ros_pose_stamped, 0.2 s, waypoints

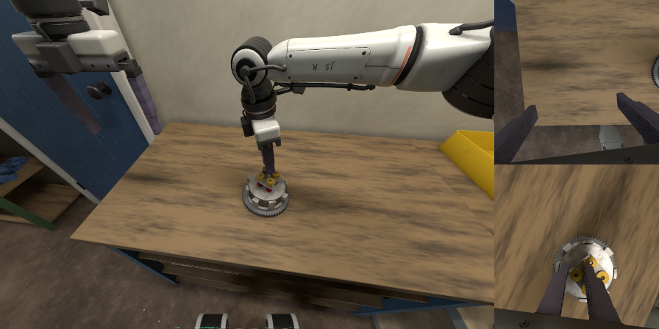R 473 -61 124, 2 -20 -98, -99 -13 0, 26. L 463 269 252, 0 0 -100, 0 -100 0, 128. Base. Head 0 46. Camera 151 0 456, 70 0 -72, 0 -100 0
right_pose: {position: {x: 0.4726, y: -0.0609, z: 0.1239}, orientation: {x: 0.749, y: -0.655, z: 0.074, w: 0.066}}
right_gripper: {position: 0.0261}
left_pose: {position: {x: 0.4631, y: 0.2695, z: 0.2518}, orientation: {x: -1.000, y: 0.000, z: 0.000, w: 0.000}}
left_gripper: {position: 0.1280}
base: {forward: 0.0000, left: 0.0000, turn_left: 0.000}
head: {pan: -0.001, tilt: 0.799}

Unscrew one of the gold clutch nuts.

right_pose: {position: {x: 0.4698, y: -0.0610, z: 0.1239}, orientation: {x: 0.558, y: -0.824, z: 0.055, w: 0.083}}
left_pose: {position: {x: 0.4631, y: 0.2693, z: 0.2517}, orientation: {x: -1.000, y: 0.000, z: 0.000, w: 0.000}}
head: {pan: -0.001, tilt: 0.796}
